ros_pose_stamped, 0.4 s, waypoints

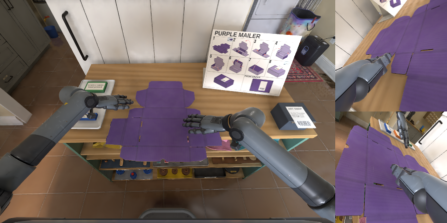R 447 -161 869, 3 4 -100, 53 84 5, 28, tips 58 103 74, 33 143 96, 6 152 102, -22 144 97. L 567 258 862, -1 0 -100, -72 69 1, 27, tips 58 -103 74, 33 -144 96, 6 -148 107, -22 -144 97. Base. Head 0 53. Camera 125 0 1465, 61 0 -80, 0 -100 0
right_pose: {position: {x: 0.4472, y: -0.1611, z: 0.8691}, orientation: {x: 0.278, y: 0.960, z: 0.022, w: 0.010}}
right_gripper: {position: 0.0280}
right_thumb: {thumb_x: 0.0580, thumb_y: 0.1032, thumb_z: 0.0740}
right_index: {index_x: 0.0334, index_y: 0.1430, index_z: 0.0963}
right_middle: {middle_x: 0.0056, middle_y: 0.1525, middle_z: 0.1018}
right_ring: {ring_x: -0.0219, ring_y: 0.1443, ring_z: 0.0970}
left_pose: {position: {x: 0.5669, y: 0.2576, z: 0.8617}, orientation: {x: 0.393, y: -0.920, z: 0.000, w: 0.006}}
left_gripper: {position: 0.0265}
left_thumb: {thumb_x: 0.0579, thumb_y: -0.1030, thumb_z: 0.0743}
left_index: {index_x: 0.0335, index_y: -0.1439, index_z: 0.0955}
left_middle: {middle_x: 0.0056, middle_y: -0.1482, middle_z: 0.1073}
left_ring: {ring_x: -0.0219, ring_y: -0.1443, ring_z: 0.0971}
base: {forward: 0.0000, left: 0.0000, turn_left: 0.000}
head: {pan: 0.000, tilt: 0.919}

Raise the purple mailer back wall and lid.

right_pose: {position: {x: 0.4139, y: -0.1368, z: 0.8487}, orientation: {x: 0.154, y: 0.986, z: 0.060, w: 0.008}}
right_gripper: {position: 0.0277}
right_thumb: {thumb_x: 0.0581, thumb_y: 0.1032, thumb_z: 0.0742}
right_index: {index_x: 0.0334, index_y: 0.1430, index_z: 0.0964}
right_middle: {middle_x: 0.0056, middle_y: 0.1524, middle_z: 0.1019}
right_ring: {ring_x: -0.0215, ring_y: 0.1440, ring_z: 0.0973}
left_pose: {position: {x: 0.5966, y: 0.2811, z: 0.8607}, orientation: {x: 0.325, y: -0.945, z: 0.026, w: -0.009}}
left_gripper: {position: 0.0272}
left_index: {index_x: 0.0332, index_y: -0.1447, index_z: 0.0946}
left_middle: {middle_x: 0.0056, middle_y: -0.1527, middle_z: 0.1016}
left_ring: {ring_x: -0.0215, ring_y: -0.1442, ring_z: 0.0972}
